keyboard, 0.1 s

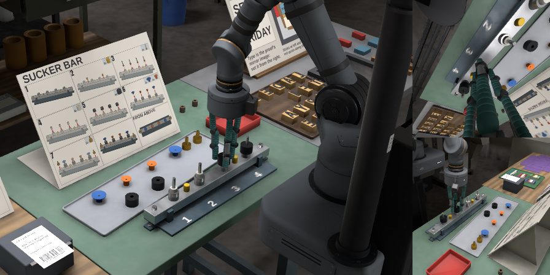R 94 961 1450, 1 100 0, -79 1 -62, 32. Camera 1046, 3 53 85, 100 -5 0

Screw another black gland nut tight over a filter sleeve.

> e9 x9
